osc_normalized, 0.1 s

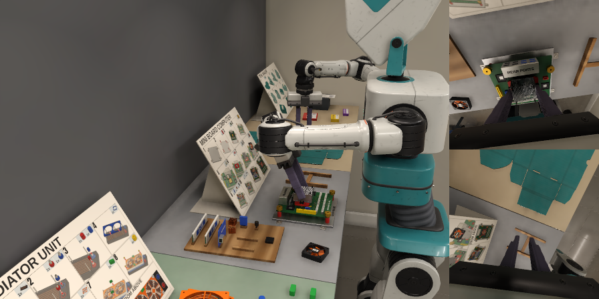R 369 -310 168, 0 0 -100, -97 -23 0, 26. L 322 -1 70, -40 0 -91, -1 -100 0, 59. Base. Camera 145 1303 722, 30 -88 -36, -95 -31 -3

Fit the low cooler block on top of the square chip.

[0.000, 0.000, 0.000, 0.000, 0.000, 0.000, 0.59, -0.006, 0.002, -0.018, 0.000, 0.000, 0.000, 0.23, 0.000, 0.000, 0.000]
